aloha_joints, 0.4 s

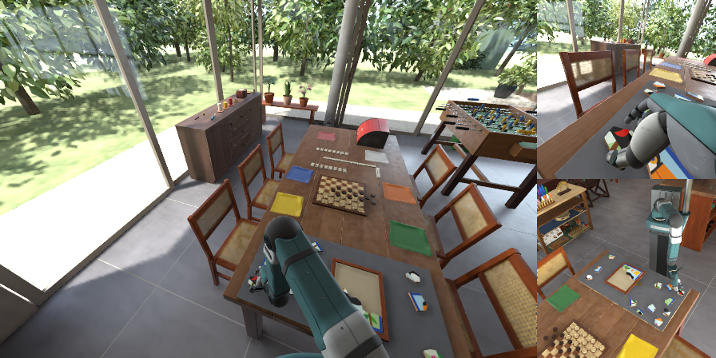R joints -32 74 113 -55 46, 466 298 800, 4 54 -84, 100 -5 2, 37, tips 15 11 124, 15 83 126, 6 43 74. Torso joints 778. Base. Camera 27 184 1744, 79 9 -61, 11 -99 0
[-0.563, 1.283, 1.965, -0.954, 0.805, 0.39, 0.015, 0.011, 0.124, 0.015, 0.083, 0.126, 0.006, 0.043, 0.074, 0.778, 0.000, 0.000, 0.000]

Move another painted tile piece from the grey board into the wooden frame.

[-0.563, 1.324, 1.929, -0.962, 0.808, 0.30, 0.015, 0.017, 0.124, 0.015, 0.077, 0.126, 0.006, 0.044, 0.074, 0.778, 0.000, 0.000, 0.000]
